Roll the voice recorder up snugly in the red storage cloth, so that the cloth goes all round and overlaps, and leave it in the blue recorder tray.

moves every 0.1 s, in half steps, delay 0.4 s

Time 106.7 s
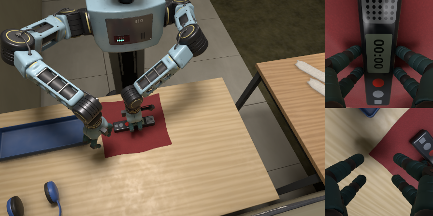C559 R456709339500600500554500584040t519472631i519528631m481528631r481472631e397639386 L486735370500600500526500403047t519531630i519468631m481468631r481531631e540645412

R523520506 L575468465500458500500t500500501
R521518507 L583482459500456500500
R518516507 L586488459500456500500
R516514507 L585490460500458500500
R514512506 L581490462500460500500
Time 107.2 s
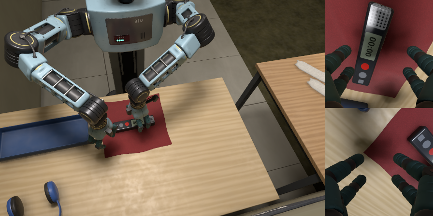C559 R460712340500600500554500584040t519472631i519528631m481528631r481472631e399641385 L493720366500600500554500416077t519547631i519453631m481453631r481547631e544637415

R511508506 L569490467499466499500
R510506504 L555492476499472499500
L534494486499482499500
L517496494
R500500503
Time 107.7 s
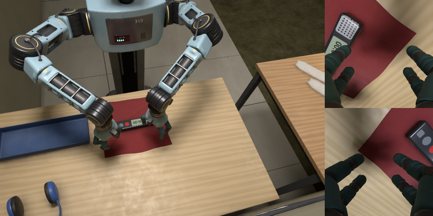C559 R464716341500600500554500584040t519472631i519528631m481528631r481472631e402642384 L511718356500600500578501438077t519547631i519453631m481453631r481547631e552638417

hold
hold
L500500503
hold
hold
R501498504 L499500504
